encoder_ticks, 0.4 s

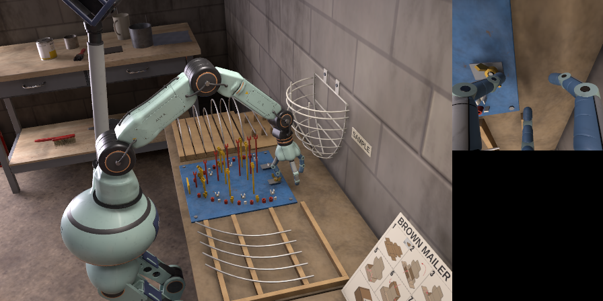R joints -7 43 83 -13 38 47, 598 52 852, 16 -9 -98, 85 -50 19, 81, tips 0 -50 146, 41 24 147, -41 24 147. Torso joints 268. Base. Camera 125 -1310 1871, 14 84 -53, 98 -20 -7
1963,2543,2991,1905,2476,2584,81,0,-50,146,41,24,147,-41,24,147,268,0,0,2048

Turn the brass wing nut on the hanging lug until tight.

1963,2546,2990,1932,2552,2556,79,0,-48,146,42,24,146,-42,24,147,268,0,0,2048
